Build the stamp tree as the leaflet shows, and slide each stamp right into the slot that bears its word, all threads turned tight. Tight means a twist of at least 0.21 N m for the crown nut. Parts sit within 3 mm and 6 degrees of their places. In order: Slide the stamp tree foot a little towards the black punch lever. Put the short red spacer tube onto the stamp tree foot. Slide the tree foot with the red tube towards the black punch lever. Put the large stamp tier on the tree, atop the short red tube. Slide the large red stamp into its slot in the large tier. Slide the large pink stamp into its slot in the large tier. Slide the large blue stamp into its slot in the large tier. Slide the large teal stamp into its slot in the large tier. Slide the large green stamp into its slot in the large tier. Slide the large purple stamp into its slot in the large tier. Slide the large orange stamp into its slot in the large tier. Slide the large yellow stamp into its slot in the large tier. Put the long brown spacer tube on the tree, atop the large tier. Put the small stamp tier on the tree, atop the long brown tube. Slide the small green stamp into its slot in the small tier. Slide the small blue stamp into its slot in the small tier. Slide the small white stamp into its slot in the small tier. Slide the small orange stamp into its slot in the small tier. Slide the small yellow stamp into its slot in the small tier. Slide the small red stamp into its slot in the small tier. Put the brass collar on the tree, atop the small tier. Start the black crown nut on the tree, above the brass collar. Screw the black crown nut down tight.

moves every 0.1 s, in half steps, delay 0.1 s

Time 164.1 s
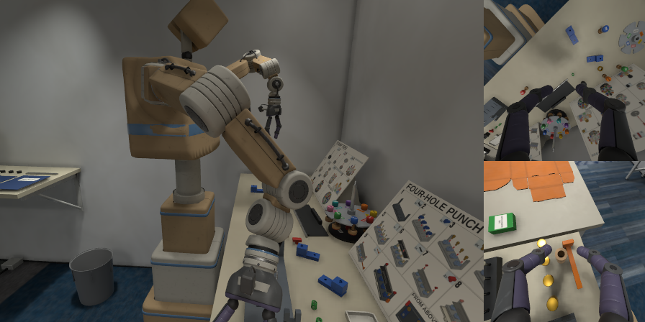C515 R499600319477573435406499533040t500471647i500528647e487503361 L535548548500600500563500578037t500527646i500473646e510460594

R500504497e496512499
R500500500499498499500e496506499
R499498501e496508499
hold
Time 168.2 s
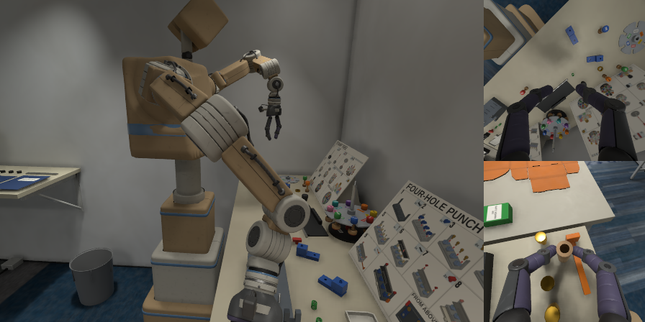C515 R500610320478572434405500531022t500481646i500519646e487514363 L535548548500600500563500578037t500527646i500473646e511460594

R499464504
R504436520
R506416541501500501500
R516416572e532442510
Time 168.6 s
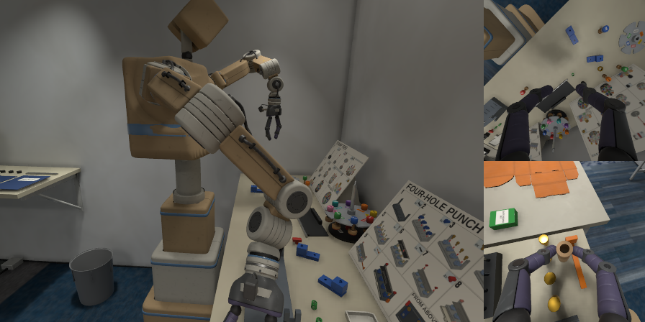C515 R501601323479572434405500531021t500481646i500519646e485510361 L535548548500600500563500578037t500527646i500473646e511460594

R521430598e574428544
R525444612499500501500e595430571
R523454619497500503500e593446588
R521464622497494503500e583460598 Le506498497
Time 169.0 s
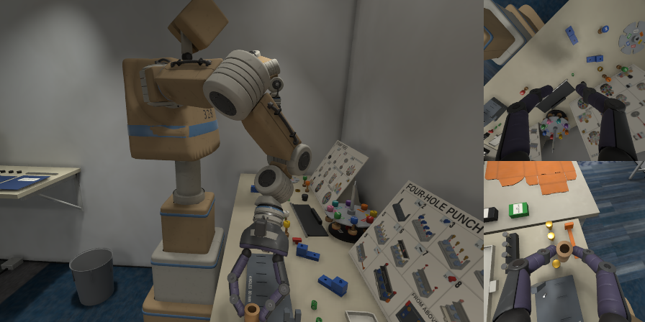C515 R506588343480573434404501529021t500481646i500519647e496496367 L535548549500600500563500578037t500527646i500473646e510460594

R524470625499484501500e577464611
R522472626500474503500e566464618
R522470626500464503500e553466622
R519470627501452501500e541466636
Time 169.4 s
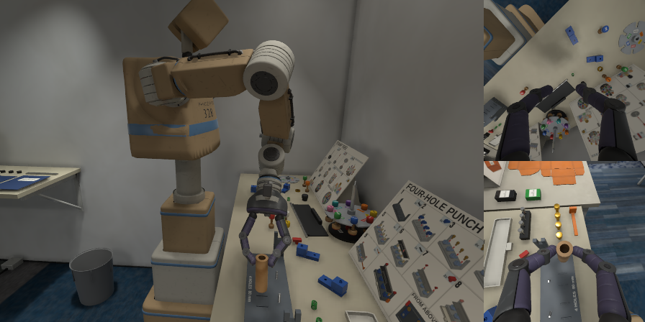C515 R512581373493572431401500511021t500481646i500519647e514486395 L535548549500600500563500578037t500527646i500473646e511460594

R521470628500442500500e529462652
R525470624500434500500e511464657
R529472619500428500500e494462649
R539470612501430501500e481464615
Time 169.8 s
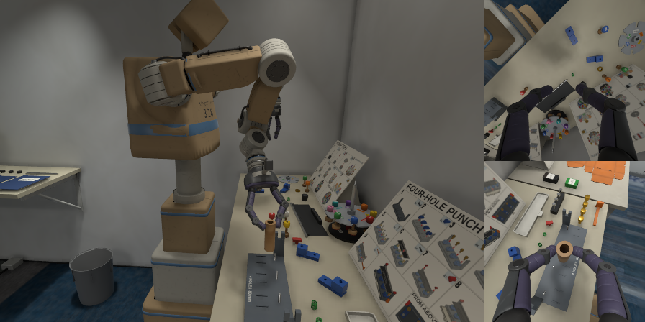C515 R519575399526572435407500464021t500481646i500519647e517479428 L535548549500600500563500578037t500527646i500473646e511460594

R553470605501434501500e478466575
R566472596500440500500e482468540
R576472592500442500500e485466516
R584470586500448500500e494472486
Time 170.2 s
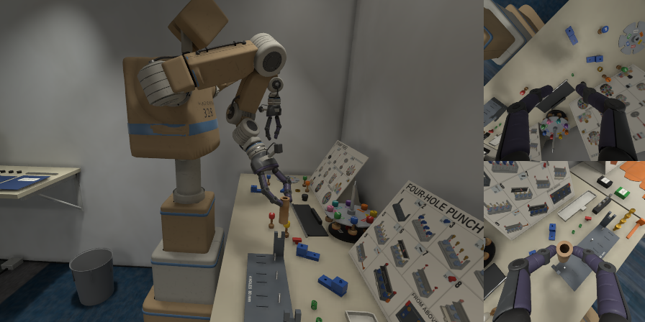C515 R531570419548572450428499430021t500481646i500519647e514473439 L535548549500600499563500578037t500527646i500473646e511460594

R590470580501452499500
R597468575501454499500
R599468572501456499500e506486446
R601470571504458498500e514506431
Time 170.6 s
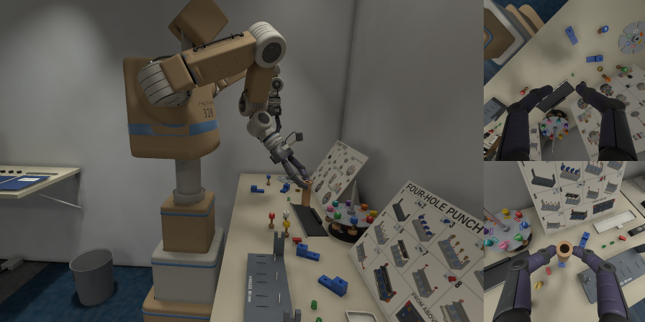C515 R551564437562572469457499410021t500481646i500519647e512468436 L535548549500600499563500578037t500527646i500473646e511460594

R602470566504460498500e517520426
R606468565501460499500e516530433
R603470562501460499500
R606470565503458497500
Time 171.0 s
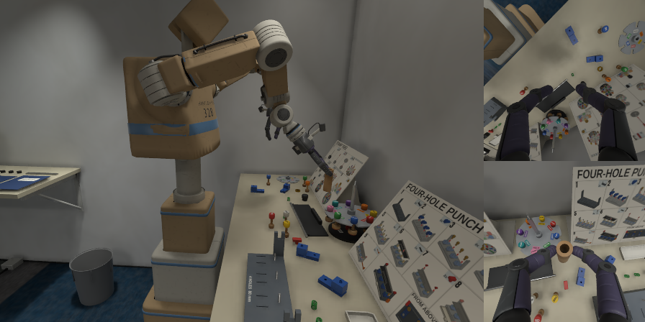C515 R573559453567573488484499401021t500481646i500519647e515470424 L535548549500600499563500578037t500527646i500473646e511460594

R602470564503460497500
R595472560503462497500e510534501
R586478552503466497500e512542508
R561490534503476497500e509538511
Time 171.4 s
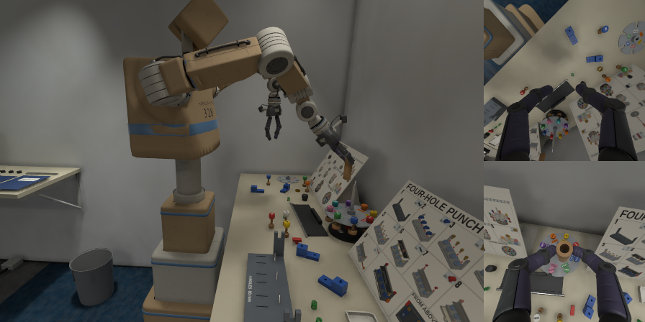C515 R594554468568573507511499401021t500481646i500519647e516474423 L535548549500600499563500578037t500527646i500473646e511460594

R536500517501486499500e506532511
R516502504501492499500e504524501
R504500498e504520496
Re503512497
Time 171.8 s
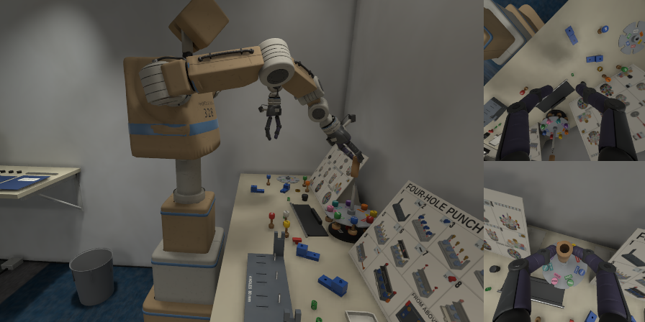C515 R601554472568572514521499402021t500481646i500519647e518480425 L535548549500600499563500578037t500527646i500473646e511460594

hold
R498498496
hold
hold
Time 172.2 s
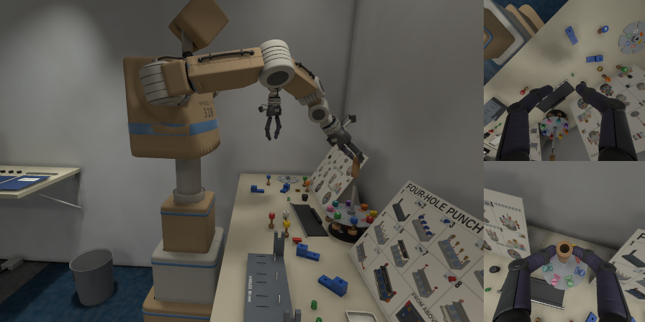C515 R601554472568572515521500402021t500481646i500519647e518481425 L535548549500600499563500578037t500527646i500473646e511460594

hold
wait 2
R495496493
hold
hold
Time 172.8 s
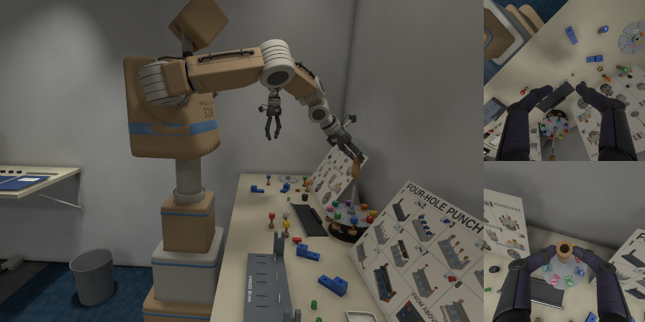C515 R601554471568572515521500402021t500481646i500519647e518481424 L535548549500600499563500578037t500527646i500473646e511460594

R496498496
hold
hold
R498506496
R501518493
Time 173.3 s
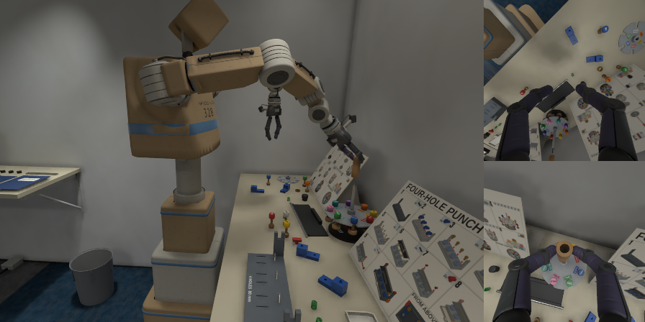C515 R601554471568572515521500402021t500481646i500519647e518481424 L535548549500600499563500578037t500527646i500473646e511460594

R503528494
R500530494
R497526497
R496522499
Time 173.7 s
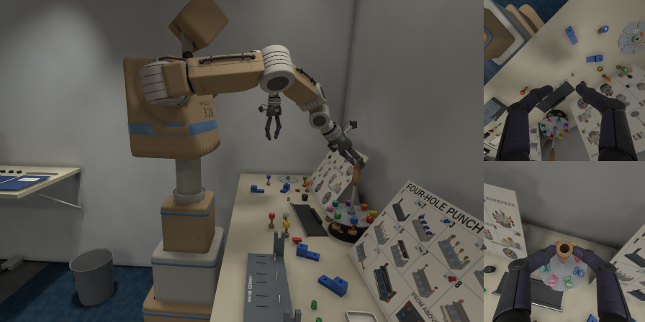C515 R602560470568572515521500402021t500481646i500519647e518485424 L535548549500600499563500578037t500527646i500473646e511460594

R496512499
R496504496
hold
hold
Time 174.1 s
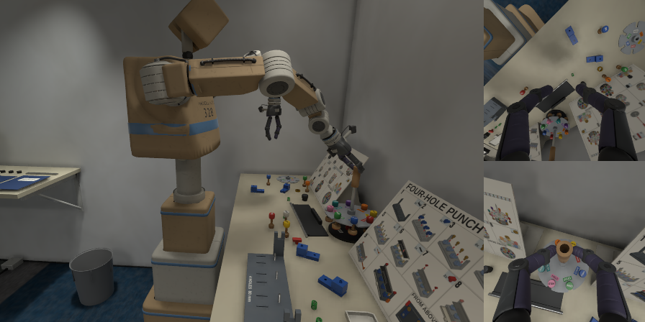C515 R602563470568572515521500402021t500481646i500519647e519487425 L535548549500600499563500578037t500527646i500473646e511460594

R497500497
R497520500501500501500
R497542500
R497562500501500499500e500560508
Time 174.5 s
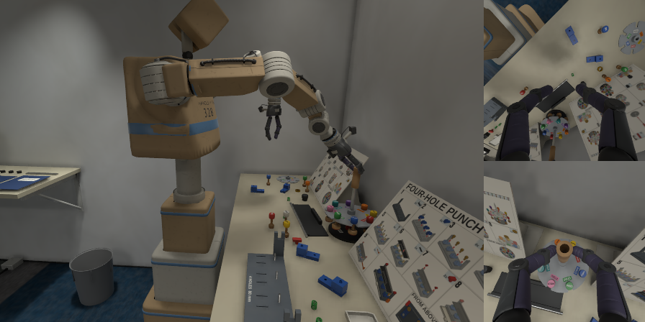C515 R602566471567572515521500402021t500481646i500519647e519491425 L535548549500600499563500578037t500527646i500473646e511460594

R496572499e499570507
R496572496
R497558497
R496542499
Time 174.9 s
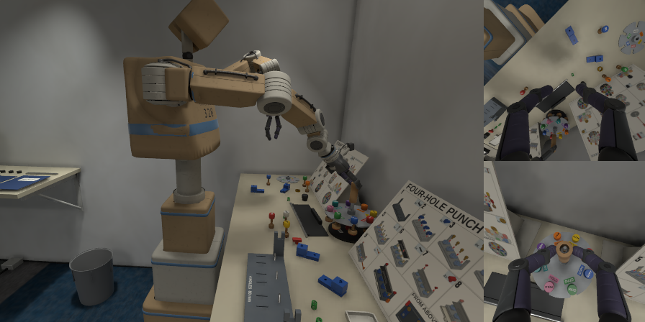C515 R602582470568572515521501402021t500481646i500519647e518503428 L535548549500600499563500578037t500527646i500473646e510460594

R496526499
R496510499
hold
hold
